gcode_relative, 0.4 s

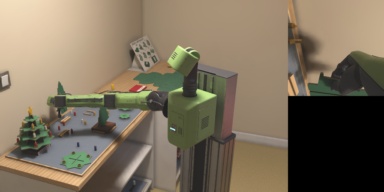R 273 -851 147, -71 -49 -51, 51 -85 11, 0, tips 14 42 124, 24 54 125, 6 55 125, -10 43 56. Base. Camera 1109 849 949, -62 -68 -38, -73 68 -1

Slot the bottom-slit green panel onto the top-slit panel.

G91 G1 X0.1 Y0.3 Z28.0
M100 (middle) 0.3 -1.2 -0.5
